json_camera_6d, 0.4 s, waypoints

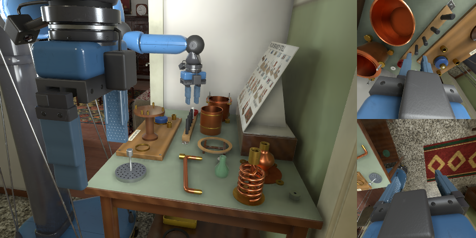R -94 37 275, -2 94 35, -19 34 -92, 94. L 57 -77 987, -2 94 35, -94 10 -32, 27. Base. Camera 1176, 2 -94 -35
{"right": {"position": [-0.094, 0.037, 0.275], "rotation": [0.982, 0.086, -0.167, -0.186, 0.343, -0.921], "gripper": 0.094}, "left": {"position": [0.057, -0.077, 0.987], "rotation": [0.331, 0.341, -0.880, -0.943, 0.095, -0.318], "gripper": 0.027}, "base": [0.000, 0.000, 0.000]}

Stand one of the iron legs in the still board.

{"right": {"position": [-0.094, 0.037, 0.275], "rotation": [0.982, 0.086, -0.167, -0.186, 0.343, -0.921], "gripper": 0.094}, "left": {"position": [0.057, -0.029, 1.003], "rotation": [0.324, 0.341, -0.882, -0.946, 0.095, -0.311], "gripper": 0.027}, "base": [0.000, 0.000, 0.000]}
